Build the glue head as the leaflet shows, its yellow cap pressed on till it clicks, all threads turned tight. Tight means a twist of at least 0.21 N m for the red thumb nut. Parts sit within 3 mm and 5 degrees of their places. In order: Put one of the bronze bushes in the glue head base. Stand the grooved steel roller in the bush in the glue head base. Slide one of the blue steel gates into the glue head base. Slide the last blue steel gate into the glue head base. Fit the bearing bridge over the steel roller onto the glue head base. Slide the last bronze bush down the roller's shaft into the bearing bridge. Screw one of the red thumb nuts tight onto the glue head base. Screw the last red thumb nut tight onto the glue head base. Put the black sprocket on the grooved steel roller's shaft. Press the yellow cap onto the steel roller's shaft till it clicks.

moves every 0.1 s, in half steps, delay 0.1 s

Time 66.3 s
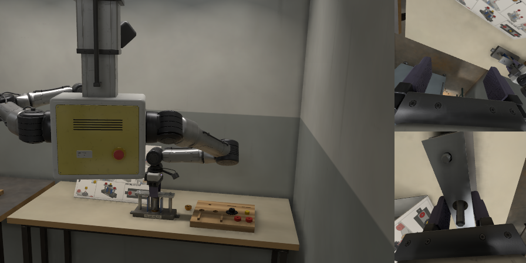C512 R452668678500600500485500401040e531611662 L363599701500600500599500511094e294568660

hold
hold
R500502500500500500510
hold
hold
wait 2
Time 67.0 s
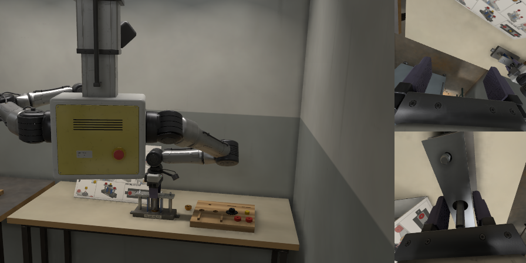C512 R452669678500600500485500401048e531611662 L363599702500600500599500511094e294568660

hold
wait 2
R500480500
R501458502
R504428503e509462513
R509412504
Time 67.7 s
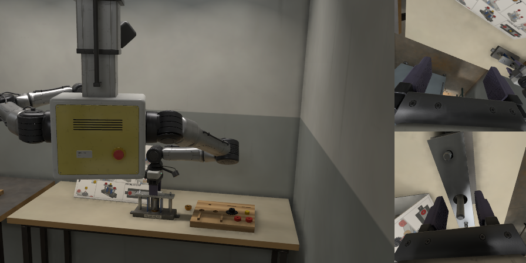C512 R452664679500600500485500401050e532610662 L363599701500600500599500511094e294568660

R532424515
R558456526
R578502534
R583538539
R583556539
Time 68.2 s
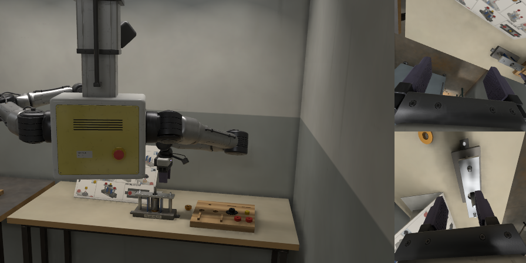C512 R462651683500600500485500401050e540599659 L363599702500600500599500511094e294568659

R583558539
R584560538
R581564535
R567572531
R551580526
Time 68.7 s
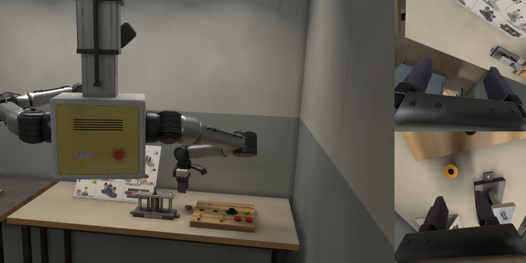C512 R486668694500600500485500401050e548598648 L363599701500600500599500511094e294568659

R527572513
R509552504
R500528500
hold
hold
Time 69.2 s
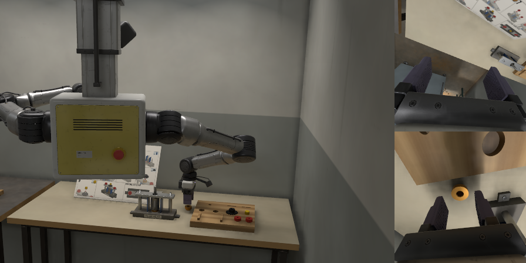C512 R491682696500600500485500401050e547602647 L363599701500600500599500511094e294568660

hold
R500510500
R500520500e495502507
R500528500
R499526503
R500526500
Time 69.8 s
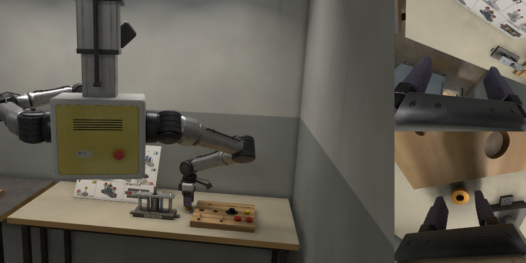C512 R491685696500600500485500401050e546603648 L363599701500600500599500511094e294568660

R499520498
R500510500
hold
hold
R500500500500500500460
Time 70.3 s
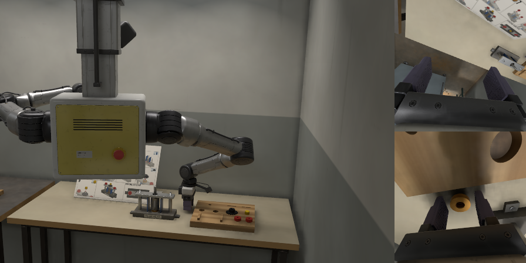C512 R491690696500600500485500401050e545605649 L363599702500600500599500511094e294568660

R500500500500500500460
R500500500500500500460
hold
R500500500500500500460
R500500500500500500466
hold
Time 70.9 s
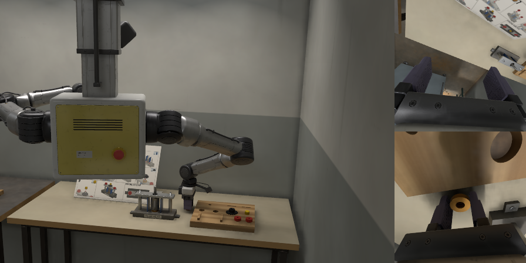C512 R491690696500600500485500401033e545605649 L363599701500600500599500511094e294568660

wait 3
R500478500
R497452499
R492420497
R482400491
R464396482
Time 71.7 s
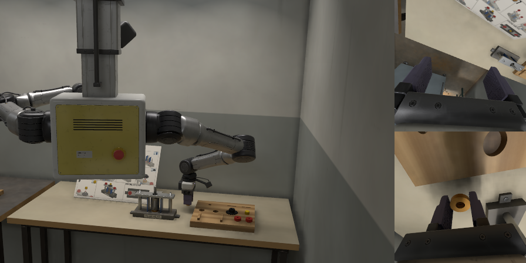C512 R490681696500600500485500401033e547601648 L363599702500600500599500511094e294568660

R444402474
R426420466
R412436459
R405450454e462510549
R400456454
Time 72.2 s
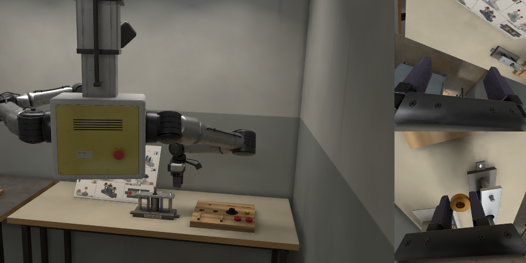C512 R475658689500600500485500401033e546597651 L363599701500600500599500511094e294568660

R403460455
R411468458
R443490473
R474512489
R496516497
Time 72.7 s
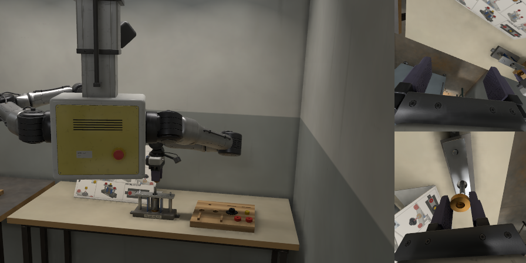C512 R453649679500600500485500401033e533602664 L363599702500600500599500511094e294568660

hold
hold
R500500500
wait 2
R500508500
R502516499
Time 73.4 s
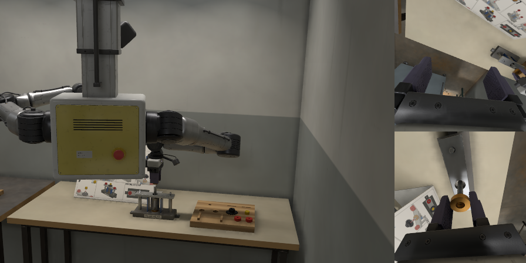C512 R452652678500600500485500401033e533603664 L363599701500600500599500511094e294568660

R502524499
R500526500
R498530501
R500536500
R500536500
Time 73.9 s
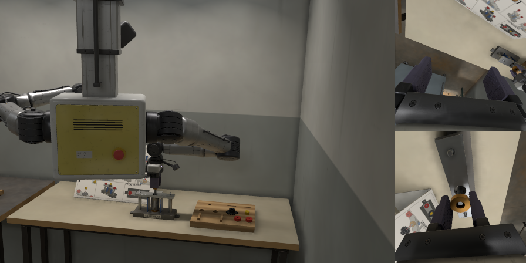C512 R452658678500600500485500401032e532606663 L363599701500600500599500511094e294568660

R500534500
R500528500
R500524500
R500520500
R500520500
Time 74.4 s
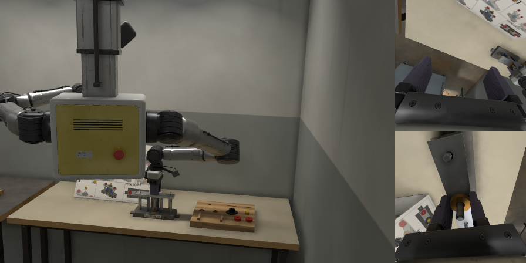C512 R452665678500600500485500401032e532609662 L363599702500600500599500511094e294568660

R499518498
hold
hold
R501508497
R501502497500498500512
hold
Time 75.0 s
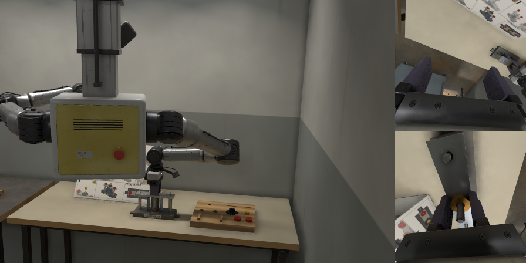C512 R452666678500600500485500401032e532610662 L363600702500600500599500511094e294568660

hold
hold
R500500500
hold
hold
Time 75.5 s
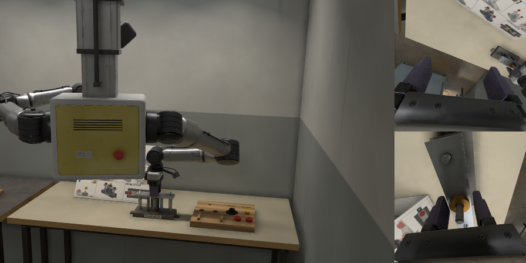C512 R452666678500600500486500401044e532610662 L363599701500600500599500511094e294568660

hold
R500482500
R502460499
R516436496
R534432492e533452490
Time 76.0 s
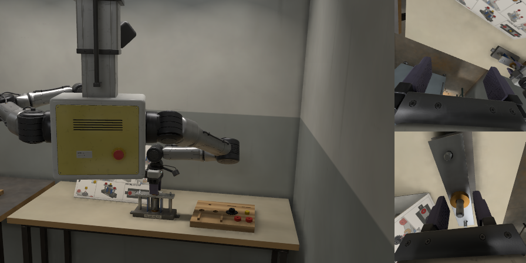C512 R452663678500600500486500401044e532608662 L363599701500600500599500511094e294568660

R565460483
R588498475
R604522470
R604528472
R603526473
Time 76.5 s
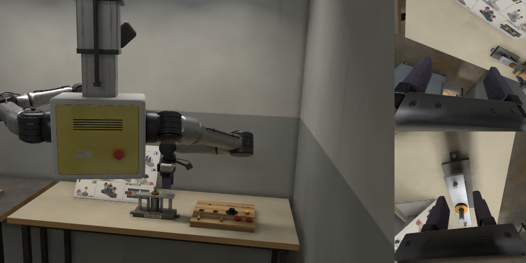C512 R470656673500600500486500401044e547598650 L363599701500600500599500511094e294568660

R603526473
R603528473
R603528473
R603526473
R603526473
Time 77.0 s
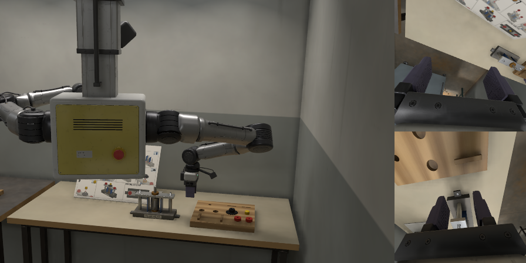C512 R496663666500600500486500401044e560585627 L363599702500600500599500511094e294568659

R603526473
R603526473500502500500
R603526473
R603526473
R601526473
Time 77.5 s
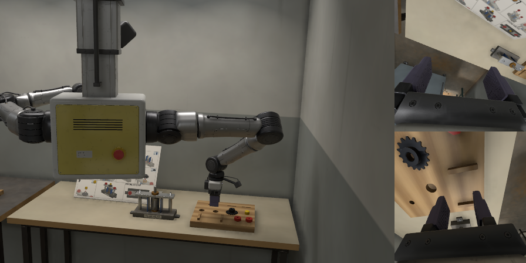C512 R522670659499600500485500401044e564572611 L363599701500600500599500511094e294568659

R597524475e502480468
R579520480e501490475
R555514485e501492484
R528506493e500494496
R508502498e500496500
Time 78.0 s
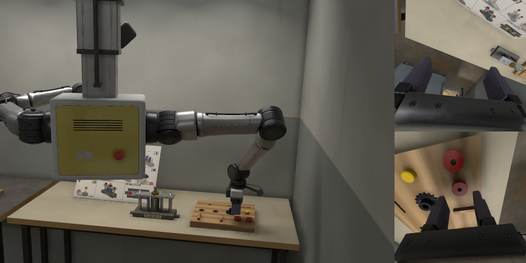C512 R544675653499600500485500401044e565566604 L363599701500600500599500511094e294568660

hold
hold
hold
hold
R500506500499488498500
R500512500500476500500
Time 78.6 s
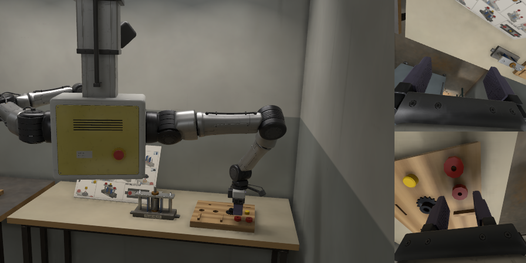C512 R545675653500600500485500401044e565566604 L363599702500600500599500511094e294568660

R501514502500468500500
R501516502500466500500
R501522502500470500500
R500528500500478500500
R499528498500488500500
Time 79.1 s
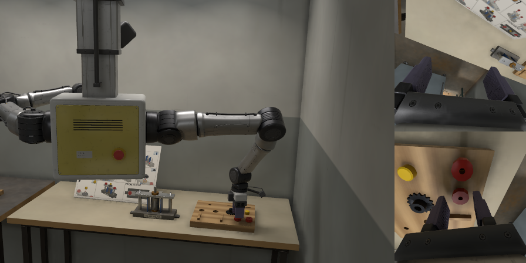C512 R546679653500600500510500401044e565568607 L363599702500600500599500511094e294568660

R500524500
R500514500
R500506500500500500500
hold
R500500500500500500460
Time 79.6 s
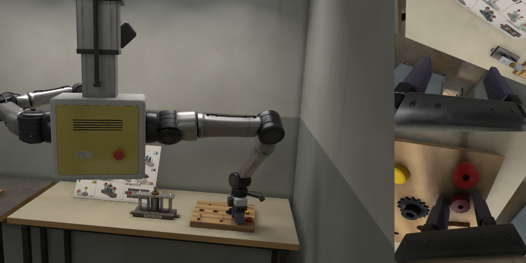C512 R545684653500600500516500401044e565571609 L363599701500600500599500511094e294568660

R500500500500500500460
R500500500500500500460
hold
R500500500500500500465
hold
hold
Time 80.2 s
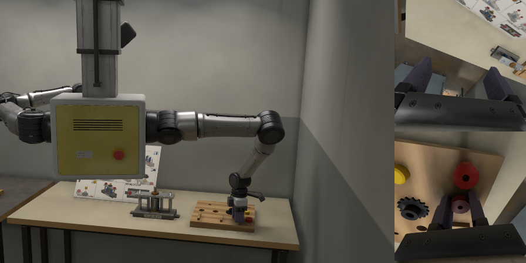C512 R545684653500600500516500401031e565571610 L363599701500600500599500511094e294568660

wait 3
R487484502500494500500
R470470506500486500500
R445462515500476500500
R421462520500466500500
R406464523500462500500
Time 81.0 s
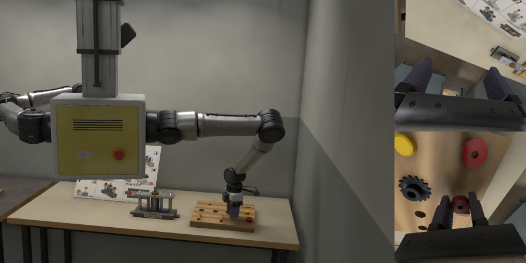C512 R538678655500600500528500404031e565570609 L363599701500600500599500511094e294568660

R406468523500460500500
R409470524500460500500
R409472524500460500500
R408472522500462500500
R408472522501462502500
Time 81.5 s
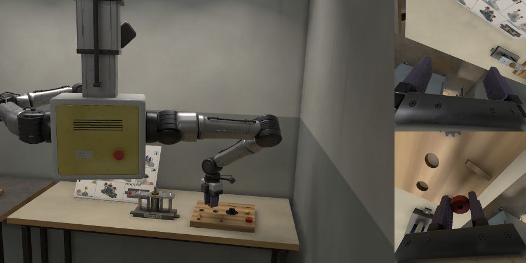C512 R514670661501600500560500420031e564576615 L363599701500600500599500511094e294568660

R406470523501460502500
R406470523500460500500
R407470525500460500500e473544570
R409472524498460501500
R409470524498460501500
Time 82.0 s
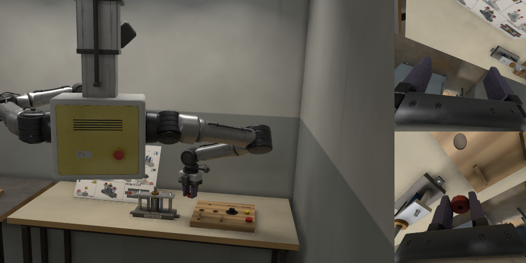C512 R492663666500600500582500442031e559588629 L363599701500600500599500511094e294568660

R408472522500462500500
R408472522500462500500
R408472522500460500500
R406470523500460500500
R408470522500462500500
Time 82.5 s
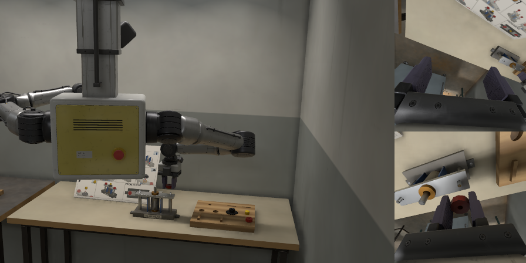C512 R466655673500600500598500478031e546598650 L363599702500600500599500511094e294568660

R409470524501462502500
R409472524501460502500e419508575
R407478525500460500500e414504573
R412490520500462500500e411506563
R431524515500472500500
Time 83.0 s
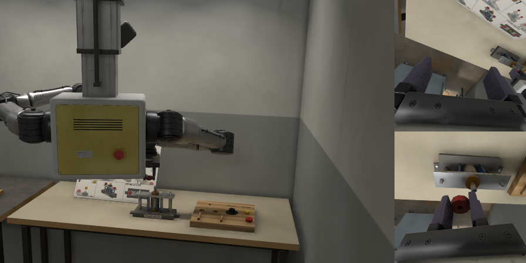C512 R445649678500600500600500510031e526602671 L363599702500600500599500511094e294568660

R455556509500482500500
R479562504500490500500
R494546501501496502500
R500524500
hold
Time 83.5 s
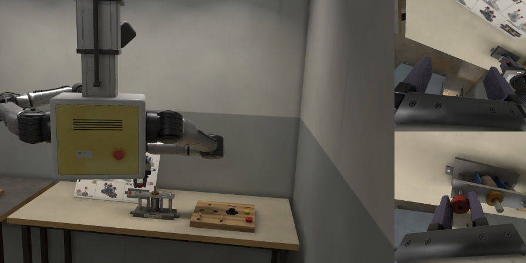C512 R434660681500600500597500525031e516608675 L363599702500600500599500511094e294568660

hold
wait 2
R501506502
R501514502
R501518502
R500516500
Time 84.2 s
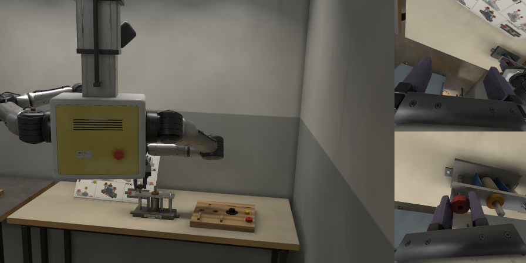C512 R434661681500600500597500525031e516609675 L363599702500600500599500511094e294568660

R500514500
R500512500
R500508500
hold
hold
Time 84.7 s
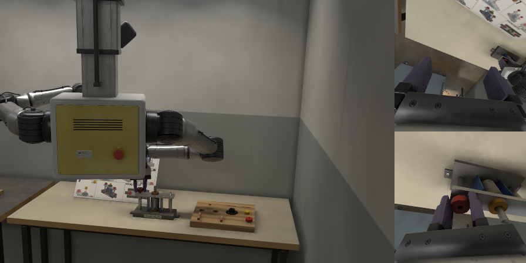C512 R434664681500600500597500525031e515611674 L363599702500600500599500511094e294568660

R500504500500544500500
R500504500500588500500
R500504500500612500500
R500504500500614500500
R500504500500614500500
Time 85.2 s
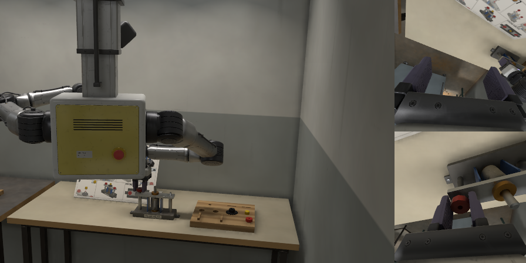C512 R434664681500600500595500467031e515615672 L363599702500600500599500511094e294568660

R500504500500614500500
R500504500498614501500
R500504500498614501500
R500504500500614500500
R500502500500614500500
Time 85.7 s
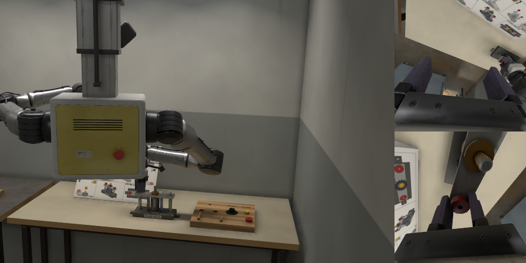C512 R434664681500600500524500403031e515623667 L363599701500600500599500511094e294568660

R500502500500614500500
R500502500500614500500
R500502500500612500500e495522485
R500502500500612500500e496510493
R500502500500614500500e500500500
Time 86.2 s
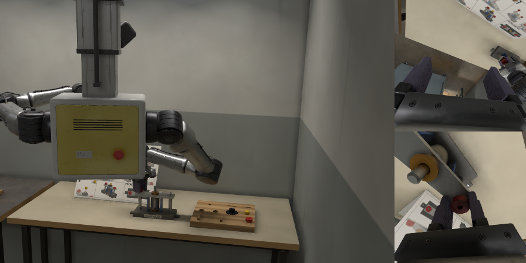C512 R434664681500600500432500427031e512631661 L363599701500600500599500511094e294568660

R500502500500614500500e500504496
R500502500500614500500e501502497
R500502500500614500500e502500499
R500502500500612500500e503498501
R500502500500610500500e503498501
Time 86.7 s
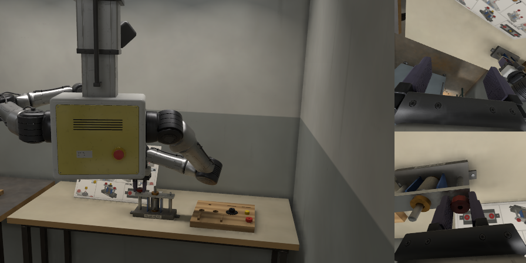C512 R434664681500600500400500508031e512632661 L363599702500600500599500511094e294568660

R500502500500612500500e503498501
R500502500500614500500e501504497
R500502500500614500500
R500502500501606502500
R500502500501568502500
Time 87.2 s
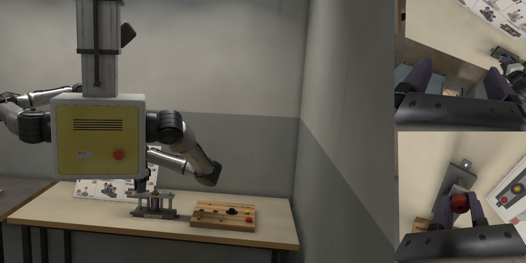C512 R434664681500600500461500592031e512633660 L363599701500600500599500511094e294568659

hold
R500502500500504500500
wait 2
R500502500500500500510
R500502500500500500507
hold
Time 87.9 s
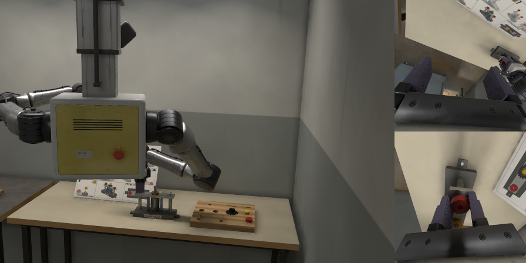C512 R434664681500600500481500598031e510636657 L363599702500600500599500511094e294568660

hold
R500500500500492500500
R501500502500454500500e511478517
R501500502500412500500
R501498502500390500500
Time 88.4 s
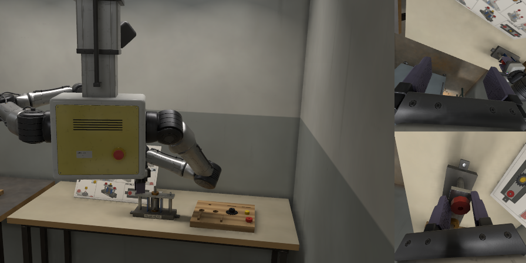C512 R434665681500600500461500592038e511635658 L363599701500600500599500511094e294568660

R500498500500386500500
R499500498500386500500
R500500500500388500500e511460526
R500500500500388500500
R501500502500386500500
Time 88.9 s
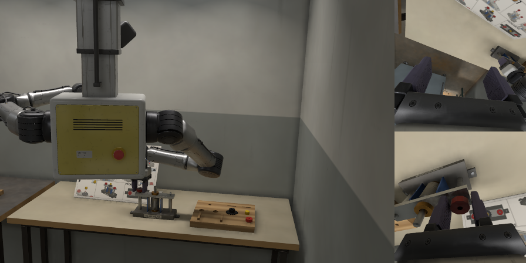C512 R434665681500600500402500517038e514625665 L363599701500600500599500511094e294568660

R500500500498384501500
R500500500498386501500
R500500500500388500500
R500500500500386500500e502466521
R499498498500386500500
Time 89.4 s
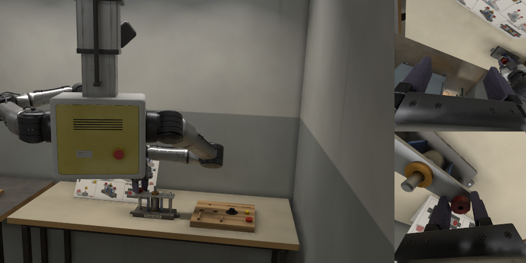C512 R434665681500600500433500425038e515617670 L363599701500600500599500511094e294568660

R500498500500388500500
R500500500500386500500
R500500500500386500500
R500500500500386500500e498466519
R500500500500386500500
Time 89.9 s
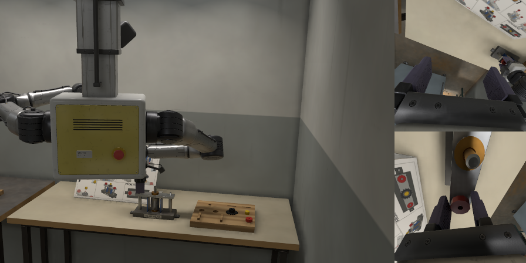C512 R434665681500600500517500402038e515609675 L363599701500600500599500511094e294568660

R500500500500386500500
R500500500500386500500
R500500500500386500500
R500500500500386500500
R500500500500386500500e492466515
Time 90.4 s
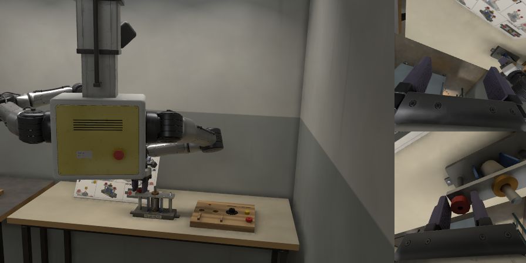C512 R434665681500600500596500472038e514601679 L363599702500600500599500511094e294568660

R500500500500386500500
R500498500500386500500
R500500500500386500500
R500500500500386500500
R500500500500394500500
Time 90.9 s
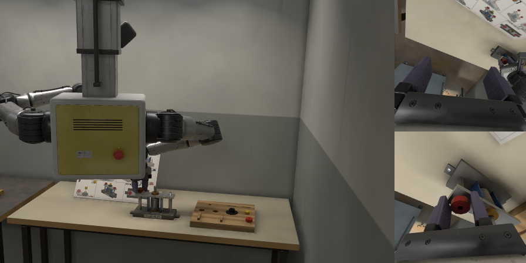C512 R434665681500600500575500567038e512594682 L363599701500600500599500511094e294568660

R500498500500432500500
R500500500500472500500
hold
hold
R500500500498500501482
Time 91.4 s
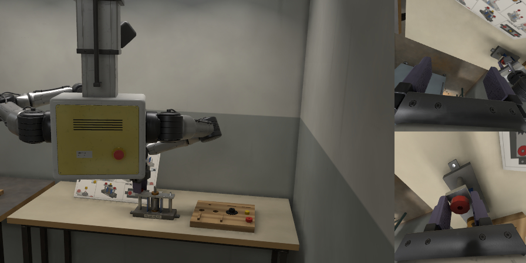C512 R434665681500600501542499591038e511590684 L363599701500600500599500511094e294568660

hold
hold
hold
hold
hold
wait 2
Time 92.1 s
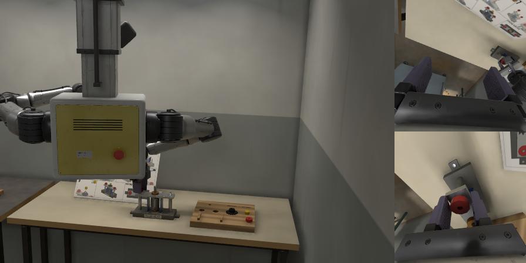C512 R434665681500600500542500591038e511590684 L363599701500600500599500511094e294568660

hold
hold
R500500500502508499500
R500500500502546499500
R500500500500586500500
